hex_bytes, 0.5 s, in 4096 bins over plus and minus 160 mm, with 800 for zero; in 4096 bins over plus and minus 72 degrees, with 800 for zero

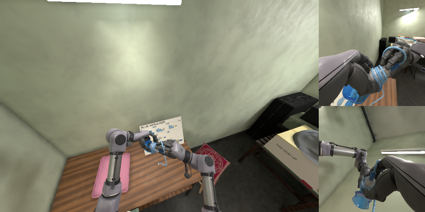R -1 562 298, -91 30 30, -29 -95 6, 40, tips 15 19 124, 23 75 125, 5 75 125, -11 40 66, -27 38 59. L -38 572 328, 55 80 -24, -58 16 -80, 36, tips 14 -19 124, 23 -75 125, 5 -65 125, -12 -43 55, -28 -40 50. Base. Head 6 40. Camera 1028, 0 64 77, 100 0 0

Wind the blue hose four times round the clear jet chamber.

82881972280080080094B800800800800800800800800800800800800800800800800800800800800800C7F800800800800800800800800800800800800800800800800800800800800
